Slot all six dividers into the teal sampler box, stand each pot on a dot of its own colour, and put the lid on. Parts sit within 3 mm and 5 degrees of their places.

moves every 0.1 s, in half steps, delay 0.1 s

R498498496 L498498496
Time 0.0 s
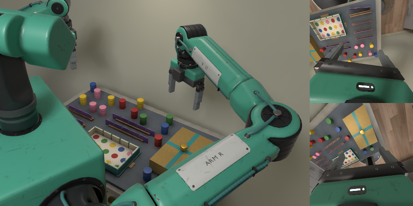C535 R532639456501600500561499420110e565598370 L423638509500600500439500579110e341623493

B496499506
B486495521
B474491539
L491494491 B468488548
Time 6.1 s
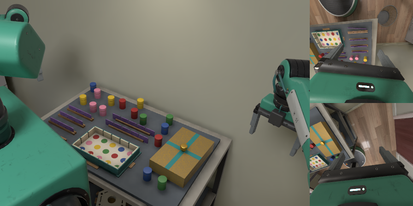C535 R590639407500600499572499430110e579606317 L395648496510599491432513572110e314633464

L514526502494508492500e505528502
L518528501494508492500e511530506
L522530501493508490500e511530506
L527532501495510489500e514528507
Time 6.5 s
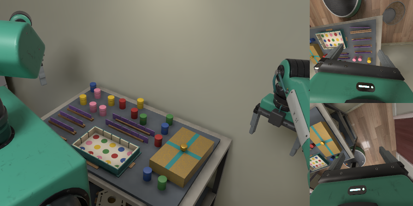C535 R590639407501600499572499430110e579606317 L398653497515598487437520575110e315638464

L530532499494510487500e517530508
L534532498494512487500e519532509
L540534497494514487500e526530514
L547532496495514489500e531526519
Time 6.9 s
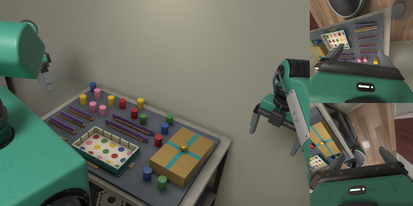C535 R590639407501600499572499430110e579606318 L405660497522596481446528579110e318645465

L550532495495516489500e533528520
L554530493495518489500e536528521
L559528491497518488500e539528524
L563524489497518488500e542524525
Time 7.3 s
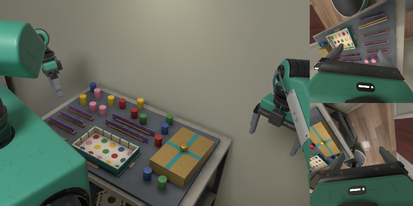C535 R590639407501600499572499430110e579606317 L418668497527593474460536584110e327652470

L566522486497520488500e547524527
L568520485500522489500e548516529
L570518484502522490500e553516531
L571514483502524490500e556510532
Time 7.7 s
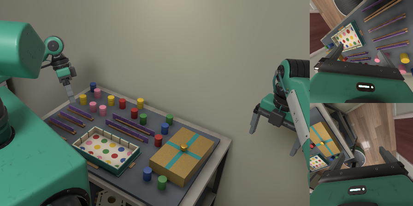C535 R590639407501600499572499430110e579606317 L432673495529590468476539589110e336656476

L572512480503524492500e559506533
L571510481504524494500e560498535
L570508479506524493500e559496533
L567506478506524495500e559490533
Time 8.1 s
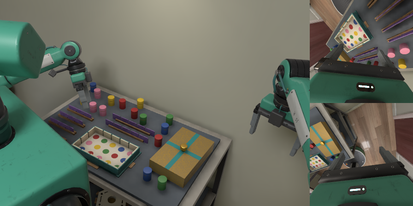C535 R590639407501600499572499430110e579606317 L445675492527590466492538592110e345656482

L563504478507524497500e558486531
L560502482509524496500e558480531
L555502482510524498500e557476529
L552500483511522500500e554470528
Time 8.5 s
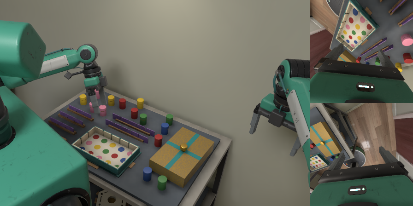C535 R590639407501600499572499430110e579606317 L459676488523591466510532594110e357653488

L548498485511522500500e554466526
L543498489513522499500e550464523
L540498491513520501500e547462521
L535498495514518502500e546460519
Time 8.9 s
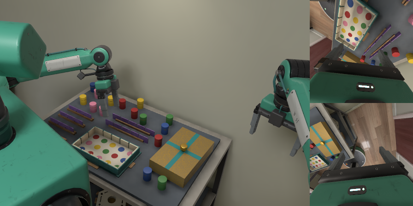C535 R590639407501600499572499430110e579606317 L469677486518594471525524594110e367646494

L530498498514518502500e545458517
L524496500514518502500e540456515
L521494504515516504500e534454513
L518494505513514505500e534454511
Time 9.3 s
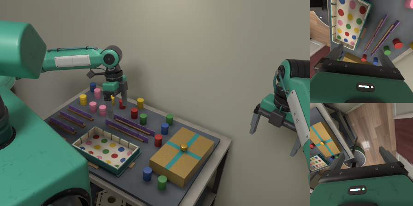C535 R590639407500600499572499430110e579606317 L475676486512597479537516592110e375637497

L514496507512512503500e530458508
L511496510512510503500e525460506
L508494512513510505500e522458505
L508492512513510505500e524460505
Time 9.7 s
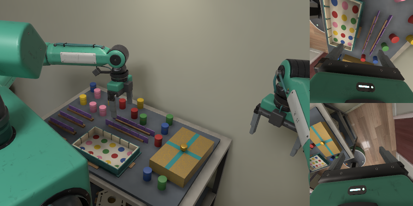C535 R590639407500600500572499430110e579606317 L478676488507599487544509589110e380628499

Re499498503 L506492513511508504500e521468502
L503492512510506502500e516472502
L501492513510506502500e514474502
Re500502504 L498496510508506503500e513476501
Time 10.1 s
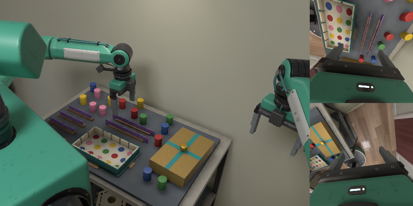C535 R590639407500600500572499430110e579605317 L480675491503600495550502587110e384619500

L500494509506504504500e515476500
L499496507505502502500e511482500
L501494506505502502500
L497496503
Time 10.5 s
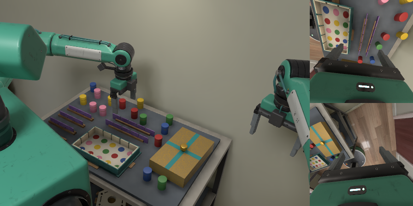C535 R590639407500600500572499430110e579605317 L480674493501600499551500586110e386615500

L498498501
hold
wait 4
L497496497
hold
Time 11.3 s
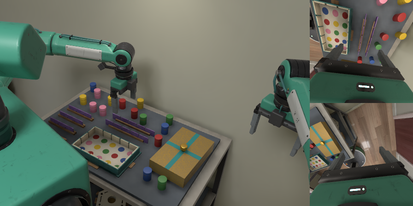C535 R590639407500600500572499430110e579605317 L480674493501600500552500586110e386614500

hold
hold
L501522497502502499460
L503544497503504501460
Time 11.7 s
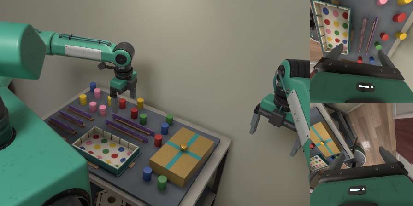C535 R590639407500600500572499430110e579605317 L480674493501600500552500586108e386614500

L501544497501502502460
L502524499500500500460
L499510498500500500460
hold
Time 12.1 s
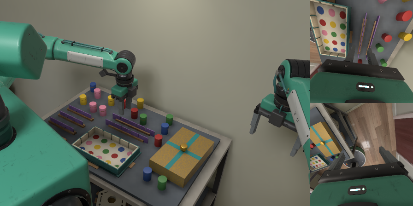C535 R590639407500600499572499430110e579605317 L481682493500600500553500585027e387618500

hold
hold
L499518498
L499540498e509512500
L499552498
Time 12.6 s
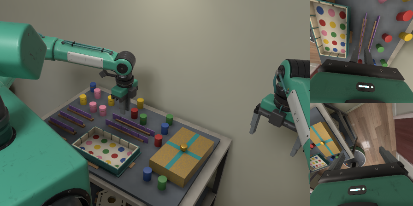C535 R590639407500600500572499430110e579605317 L480684493500600500553500585018e388619500

L499550498
L497548499
L497548499
L497550499
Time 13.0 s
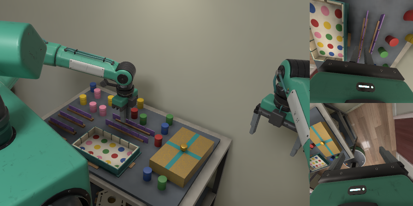C535 R590639407500600500572499430110e579605317 L481694493500600500553500585018e389622500

L497548499
L497534499
L499518498
L499506498
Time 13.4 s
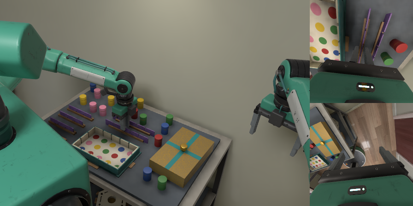C535 R590639407500600500572499430110e579605317 L480704493500600500553500585018e389627500

hold
hold
L499498498499500498482
hold
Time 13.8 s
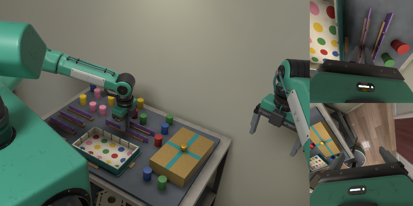C535 R590639407500600500572499430110e579605317 L481705493500600500553500585018e389628500

hold
hold
L497494499
L497476497e503484501
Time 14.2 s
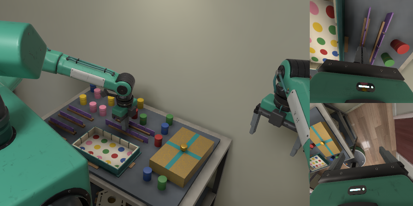C535 R590639407500600500572499430110e579605317 L481705493501600500553500585002e389628500

L498454495
L491438484
L481438473
L470450454499500498500
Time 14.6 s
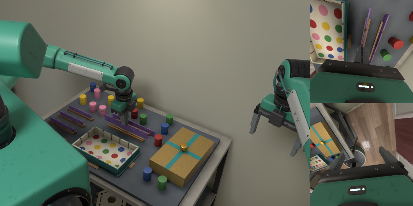C535 R590639407500600500572499430110e579605317 L479695491501600500553499585002e388624500

L460466437498500496500
L454484427497500497500
L453496425e469500499
L460504435497500499500e479498498
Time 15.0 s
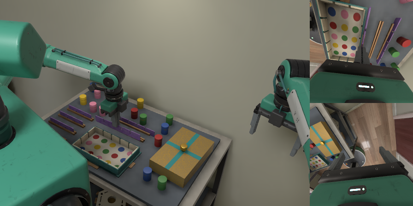C535 R590639407500600500572499430110e579605317 L470690476503600499553499585002e379621500

L469508450
L479512468
L488512483
L495506494499500498500
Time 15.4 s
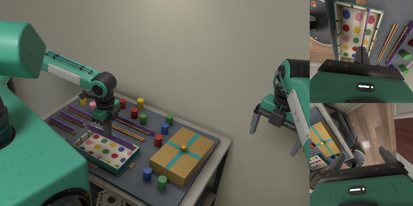C535 R590639407500600500572499430110e579605317 L466692469503600499553499585002e377622499

hold
L499498498
hold
hold
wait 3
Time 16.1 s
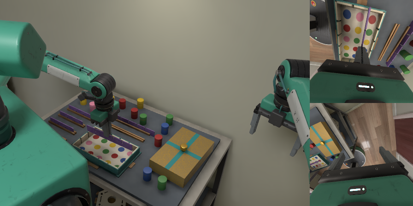C535 R590639407500600500572499430110e579605317 L466692468504600498553499585002e376622499

hold
L496506502498500501500
L494512505495500504500
L495514502
L497512499
L496510500
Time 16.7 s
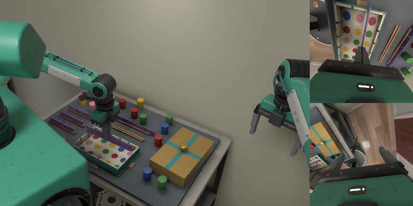C535 R590639407500600500572499430110e579605317 L465694469502600496553502585002e376623499

hold
L496506500503500501500
L496510500504500505500
L496514500
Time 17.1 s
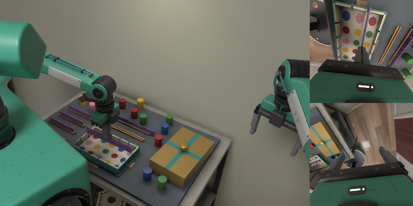C535 R590639407500600500572499430110e579605317 L465696469502600497553501585002e376624499

L498514501501500502500
hold
hold
hold
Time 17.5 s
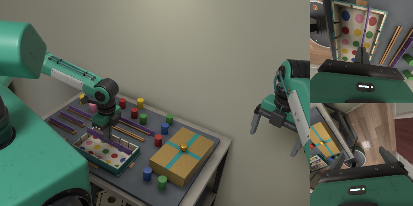C535 R590639407500600500572499430110e579605317 L465698469499600499553501585002e379624499

L494518501
L494530501
L494532501
L492528501
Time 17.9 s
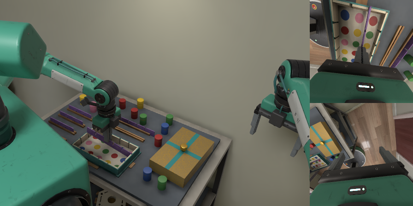C535 R590639407500600500572499430110e579605317 L466700469500600499553501585003e379626499

L493532503
L493534503499500503516
hold
hold
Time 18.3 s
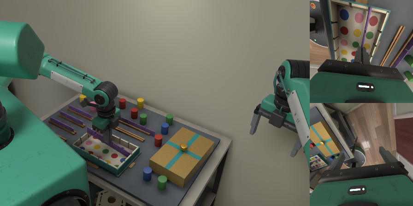C535 R590640407500600500572499430110e579605317 L465703469499600499553501585015e379628499

hold
L498490495
L498466496500500500500
L502442504e501470502
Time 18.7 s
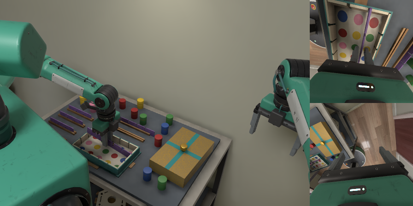C535 R590639407501600500572499430110e579605317 L465704469499600499553502585018e379627499

L518436525
L534446551
L551466574
L557484586502500499500
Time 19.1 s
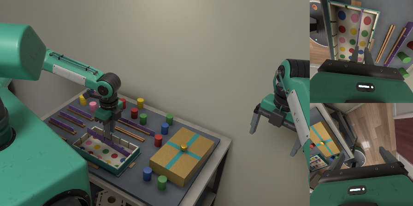C535 R590639407501600500572499430110e579605317 L468693475499600498553502585018e380622500

L562496593e549498502
L559500592504500498500e551496501
L551504578
L541508561504500498500
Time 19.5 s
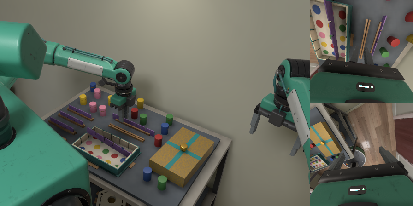C535 R590639407501600500572499430110e579605317 L481691493499600499553501585018e388621500

L526512539
L514512520
L503508507
hold
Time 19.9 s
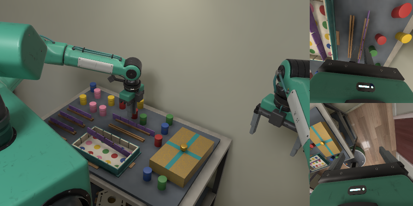C535 R590639407500600500572499430110e579605317 L487694503500600500553500585018e395623500

hold
hold
L500516500
L500534500
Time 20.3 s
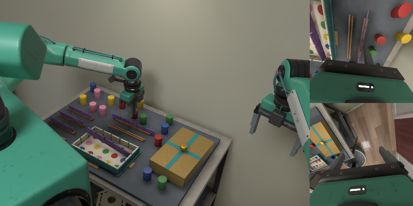C535 R590639407500600500572499430110e579605317 L487695503500600500553500585018e395623500

L500542500
L500538500501500497500
L497530499
L497518499
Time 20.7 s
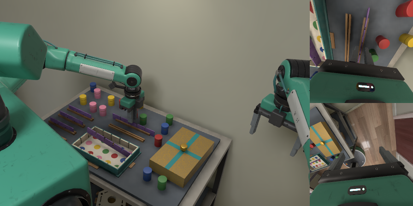C535 R590639407500600500572499430110e579605317 L488703503501600500553499585018e395627500

L497508499
hold
L499498498
L499496498500500500482
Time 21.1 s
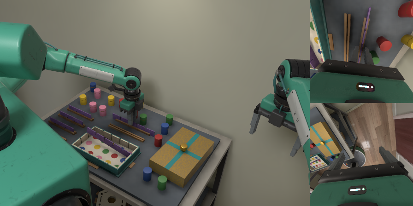C535 R590639407500600500572499430110e579605317 L487704503501600500553499585018e395628500

hold
hold
hold
L497496499
L497478499e504488500
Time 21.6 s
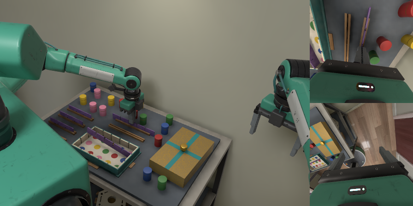C535 R590639407500600500572499430110e579605317 L487704503501600500553499585002e395628500

L496456495e501474502
L490438483e490470502
L480436465
L466446445499500498500
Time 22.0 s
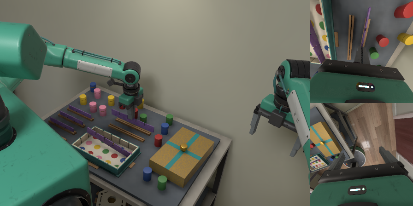C535 R590639407500600499572499430110e579605317 L486695501501600501553499585002e394624500

L454468428497500499500
L449484420497500499500
L448492418497500499500e464498499
L447498416497500499500e466500498
